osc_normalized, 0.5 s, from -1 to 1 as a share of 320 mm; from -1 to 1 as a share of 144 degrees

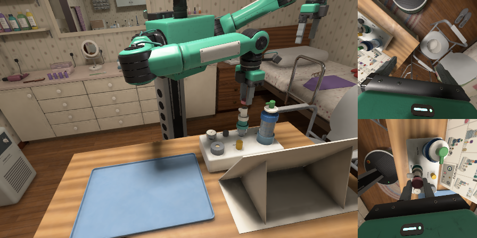R 568 -119 245, 0 0 -100, 92 -39 0, 30. L 597 213 414, 0 0 -100, 0 100 0, 110. Base. Camera 927 -697 579, -69 49 -53, 62 78 -8

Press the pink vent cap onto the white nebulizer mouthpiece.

[0.001, 0.003, -0.058, 0.000, 0.000, 0.000, 0.67, 0.000, 0.000, 0.000, 0.000, 0.000, 0.000, -1.00, 0.000, 0.000, 0.000]
